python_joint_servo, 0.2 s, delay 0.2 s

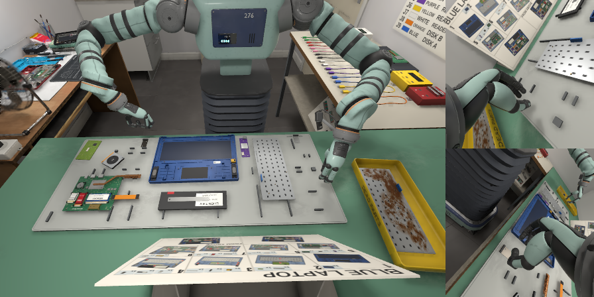R joints 8 81 -13 113 127 -83 -44, 348 -360 70, 0 -14 -99, 3 99 -14, 13, tips 14 21 91, 14 58 92, 5 36 62. L joints 47 57 -42 97 75 -68 43, 557 237 64, -5 -3 -100, -94 35 4, 15, tips 12 -26 105, 18 -53 105, 3 -53 105. Torso joints 242. Base. Camera 928 -59 581, -68 -1 -73, 1 100 -1
right.servo_j([0.145, 1.418, -0.223, 1.973, 2.219, -1.440, -0.767])
right.gripper.move(0.013)
right.move_thumb(0.014, 0.021, 0.091)
right.move_index(0.014, 0.058, 0.092)
right.move_middle(0.005, 0.036, 0.062)
left.servo_j([0.817, 1.000, -0.727, 1.693, 1.318, -1.194, 0.749])
left.gripper.move(0.015)
left.move_thumb(0.012, -0.026, 0.105)
left.move_index(0.018, -0.053, 0.105)
left.move_middle(0.003, -0.053, 0.105)
torso.move(0.242)
base.move(0.000, 0.000, 0.000)

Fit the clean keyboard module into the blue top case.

right.gripper.move(0.014)
right.move_thumb(0.014, 0.020, 0.091)
left.servo_j([0.887, 0.915, -0.766, 1.611, 1.557, -1.169, 0.238])
left.move_thumb(0.013, -0.026, 0.105)
